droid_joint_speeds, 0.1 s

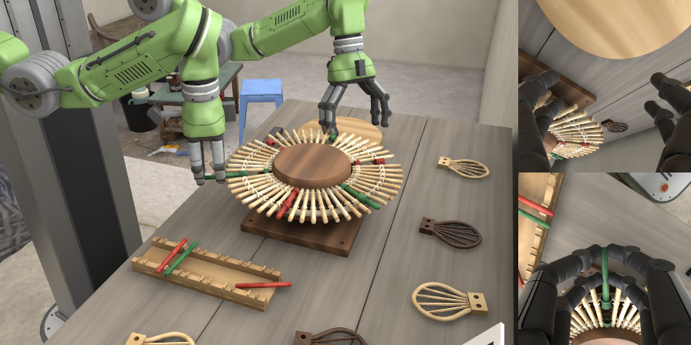R joints -22 -19 68 66 116 152 8, 442 -58 104, 1 -1 -100, -63 78 -1, 2, tips 18 -9 145, 18 9 146, -18 9 146, -18 -9 146. L joints 14 6 35 75 146 132 -3, 575 259 99, 24 -18 -95, 59 81 0, 99, tips 18 58 147, 18 -57 147, -18 -58 147, -18 57 146. Torso joints 719. Base. Camera 929 -578 537, -50 69 -52, 82 57 -4

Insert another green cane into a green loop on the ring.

[0.01, -0.08, 0.04, 0.05, -0.01, 0.01, -0.02, 1.00, 0.001, -0.048, 0.028, 0.000, 0.070, 0.035, 0.000, 0.070, 0.040, 0.000, -0.077, 0.043, 0.00, -0.01, 0.01, 0.01, -0.01, 0.01, 0.00, 0.21, 0.000, 0.000, 0.000, 0.000, 0.000, 0.000, 0.000, 0.000, 0.000, 0.000, 0.000, 0.000, 0.000, 0.000, 0.000, 0.00]
